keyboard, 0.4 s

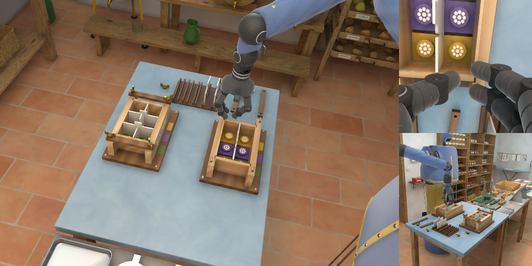R 201 980 967, -3 100 0, -98 -3 20, 10, tips 0 -17 176, 15 15 178, -15 15 178. Base. Camera 1108, 7 75 66, 100 -9 0

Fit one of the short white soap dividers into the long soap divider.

> a34 f6 w102 l1 x1
